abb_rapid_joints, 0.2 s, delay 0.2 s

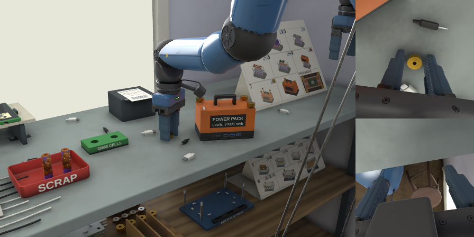R joints 40 2 113 0 -115 -40, 351 -443 188, 0 0 -100, 0 -100 0, 94. L joints -8 11 70 0 -81 30, 488 162 14, 0 1 -100, -38 92 1, 34. Torso joints 830. Base. Camera -272 706 417, 75 -56 -36, -60 -80 0
T_ROB_R: MoveAbsJ [40.0,2.0,112.7,0.0,-114.7,-40.0], vmax, fine, tool0;
T_ROB_R: g_MoveTo 94.0;
T_ROB_L: MoveAbsJ [-7.7,10.6,70.3,-0.4,-81.0,30.3], vmax, fine, tool0;
T_ROB_L: g_MoveTo 33.5;
Set_torso [829.8];
Set_base [0.0,0.0,0.0];

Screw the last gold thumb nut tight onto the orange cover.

T_ROB_L: MoveAbsJ [-7.8,10.5,71.0,-0.4,-81.5,31.1], vmax, fine, tool0;
T_ROB_L: g_MoveTo 11.5;
Set_base [0.1,-0.1,0.0];
